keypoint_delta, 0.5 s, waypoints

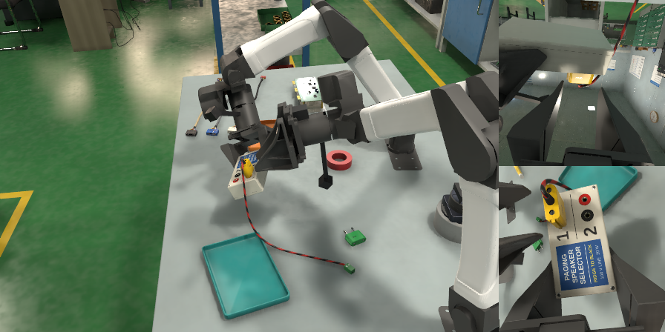R -32 586 800, 21 68 -71, -90 41 13, 65. L -9 535 745, -98 22 2, -5 -14 -99, 48. Camera 701, -4 59 81, 100 6 0

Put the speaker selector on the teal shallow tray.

R491499449494524520505499503 L591464456498496502499495502
